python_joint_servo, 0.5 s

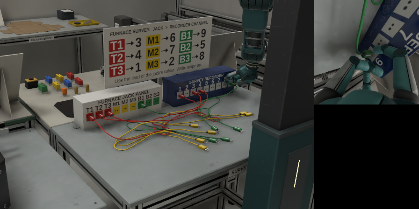R joints 51 39 48 4 -85 -52, 506 -381 55, 69 2 -72, 72 0 69, 40, tips 0 29 107, 25 14 148, -24 14 148. Torso joints 783. Base. Camera -836 1017 730, 76 -53 -39, -57 -82 3
arm.servo_j([0.884, 0.673, 0.834, 0.065, -1.475, -0.902])
arm.gripper.move(0.040)
arm.move_thumb(0.000, 0.029, 0.107)
arm.move_index(0.025, 0.014, 0.148)
arm.move_middle(-0.024, 0.014, 0.148)
torso.move(0.783)
base.move(0.000, 0.000, 0.000)

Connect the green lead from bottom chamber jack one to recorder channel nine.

arm.servo_j([0.925, 0.561, 1.042, 0.057, -1.563, -0.942])
arm.gripper.move(0.036)
arm.move_index(0.021, 0.012, 0.151)
arm.move_middle(-0.022, 0.013, 0.150)
